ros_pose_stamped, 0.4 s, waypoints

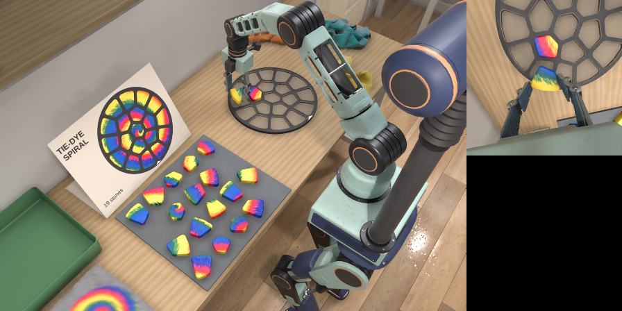R 596 -163 79, 0 0 -100, -100 2 0, 64. Base. Camera -95 760 1224, 36 -47 -80, -79 -61 0
pose: {position: {x: 0.5964, y: -0.1625, z: 0.0789}, orientation: {x: 0.700, y: -0.715, z: 0.000, w: 0.002}}
gripper: {position: 0.0644}
base: {forward: 0.0000, left: 0.0000, turn_left: 0.000}

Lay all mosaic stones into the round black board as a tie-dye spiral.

pose: {position: {x: 0.6278, y: -0.2170, z: 0.0752}, orientation: {x: 0.490, y: -0.872, z: 0.005, w: -0.001}}
gripper: {position: 0.0621}
base: {forward: -0.0006, left: 0.0001, turn_left: 0.000}
